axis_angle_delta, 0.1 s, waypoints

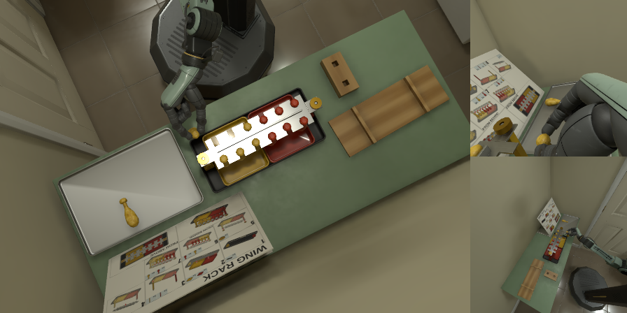R 475 330 984, 47 69 -56, 85 -51 8, 5, tips 19 40 148, 21 73 150, 8 54 76, -14 51 67. Base. Camera 564 535 2028, -9 -8 -99, -56 83 -1

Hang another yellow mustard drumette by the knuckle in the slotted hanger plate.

position: -4.4 2.1 1.5; rotation: 0.94 -0.32 0.10 13.8; gripper: 0.0; thumb: 0.2 1.7 -0.5; index: 0.2 -1.7 -0.5; middle: 0.0 -0.1 0.1; ring: 0.0 0.0 0.0
base: 0.0 0.0 0.1
